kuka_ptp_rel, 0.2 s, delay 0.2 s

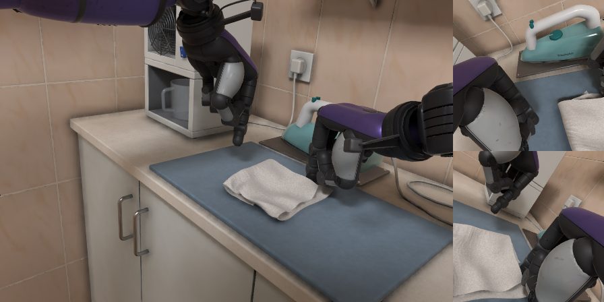R joints -56 121 42 106 18 -16 95, 901 -405 873, 37 22 -91, 87 26 41, 0, tips 37 77 141, 31 80 217, 11 76 130, -17 70 116, -39 68 105. L joints 101 -16 -92 29 -93 61 -151, 969 -232 925, -14 -9 -99, -93 36 10, 0, tips 36 -77 140, 30 -84 218, 11 -76 130, -18 -70 116, -39 -68 105. Torso joints 342. Camera 169 -255 1204, 93 5 -37, 8 -99 7

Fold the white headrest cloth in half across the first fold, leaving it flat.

R: PTP_REL {A1 1.01, A2 -1.21, A3 -1.03, A4 0.68, A5 0.04, A6 0.44, A7 -0.68}
R: SET_index({index_x 0.5, index_y -2.7, index_z -1.6})
L: PTP_REL {A1 0.00, A2 -0.03, A3 0.01, A4 -0.05, A5 0.01, A6 0.00, A7 -0.03}
L: GRIP(0.3)
